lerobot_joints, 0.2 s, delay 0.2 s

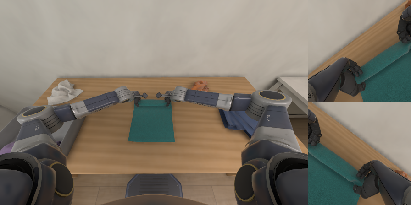R joints 33 79 -107 89 43 -53 75, 561 -91 849, -1 9 -100, 100 5 -1, 25, tips 15 27 125, 21 66 125, 4 67 125, -13 67 121, -28 69 109. L joints 39 70 -99 90 40 -57 64, 559 113 848, -1 -9 -100, -100 6 1, 24, tips 15 -27 124, 21 -67 125, 4 -67 125, -13 -67 122, -27 -69 110. Torso joints 571. Base. Head 0 52. Camera 110 0 1426, 62 0 -79, 0 -100 0
{"right_j1.pos": 33.1, "right_j2.pos": 78.7, "right_j3.pos": -107.0, "right_j4.pos": 89.1, "right_j5.pos": 43.2, "right_j6.pos": -52.9, "right_j7.pos": 74.9, "right_grip.pos": 26, "right_thumb_x.pos": 15.3, "right_thumb_y.pos": 26.7, "right_thumb_z.pos": 124.6, "right_index_x.pos": 21.0, "right_index_y.pos": 66.4, "right_index_z.pos": 125.2, "right_middle_x.pos": 4.3, "right_middle_y.pos": 66.7, "right_middle_z.pos": 125.0, "right_ring_x.pos": -13.0, "right_ring_y.pos": 66.8, "right_ring_z.pos": 121.3, "right_little_x.pos": -27.5, "right_little_y.pos": 69.3, "right_little_z.pos": 109.4, "left_j1.pos": 39.3, "left_j2.pos": 70.0, "left_j3.pos": -99.0, "left_j4.pos": 90.3, "left_j5.pos": 39.6, "left_j6.pos": -57.0, "left_j7.pos": 63.7, "left_grip.pos": 25, "left_thumb_x.pos": 14.7, "left_thumb_y.pos": -27.2, "left_thumb_z.pos": 124.2, "left_index_x.pos": 21.3, "left_index_y.pos": -66.7, "left_index_z.pos": 124.9, "left_middle_x.pos": 4.2, "left_middle_y.pos": -66.5, "left_middle_z.pos": 125.0, "left_ring_x.pos": -12.8, "left_ring_y.pos": -67.4, "left_ring_z.pos": 121.7, "left_little_x.pos": -27.5, "left_little_y.pos": -68.9, "left_little_z.pos": 109.5, "t1.pos": 571.3, "forward.pos": 0.0, "left.pos": 0.0, "turn_left.pos": 0.0, "pan.pos": -0.1, "tilt.pos": 51.7}

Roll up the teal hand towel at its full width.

{"right_j1.pos": 32.9, "right_j2.pos": 79.4, "right_j3.pos": -105.6, "right_j4.pos": 88.1, "right_j5.pos": 42.7, "right_j6.pos": -52.5, "right_j7.pos": 74.8, "right_grip.pos": 28, "right_thumb_x.pos": 15.3, "right_thumb_y.pos": 25.9, "right_thumb_z.pos": 124.6, "right_index_x.pos": 21.0, "right_index_y.pos": 68.1, "right_index_z.pos": 125.2, "right_middle_x.pos": 4.3, "right_middle_y.pos": 67.9, "right_middle_z.pos": 125.0, "right_ring_x.pos": -13.0, "right_ring_y.pos": 68.5, "right_ring_z.pos": 121.3, "right_little_x.pos": -27.5, "right_little_y.pos": 70.5, "right_little_z.pos": 109.4, "left_j1.pos": 38.3, "left_j2.pos": 71.5, "left_j3.pos": -98.0, "left_j4.pos": 89.1, "left_j5.pos": 40.0, "left_j6.pos": -56.5, "left_j7.pos": 63.7, "left_grip.pos": 28, "left_thumb_x.pos": 14.8, "left_thumb_y.pos": -26.8, "left_thumb_z.pos": 124.3, "left_index_x.pos": 21.3, "left_index_y.pos": -67.9, "left_index_z.pos": 124.9, "left_middle_x.pos": 4.2, "left_middle_y.pos": -67.7, "left_middle_z.pos": 125.0, "left_ring_x.pos": -12.8, "left_ring_y.pos": -67.5, "left_ring_z.pos": 121.7, "left_little_x.pos": -27.5, "left_little_y.pos": -70.1, "left_little_z.pos": 109.5, "t1.pos": 572.7, "forward.pos": 0.2, "left.pos": 0.0, "turn_left.pos": 0.0, "pan.pos": 0.0, "tilt.pos": 51.7}
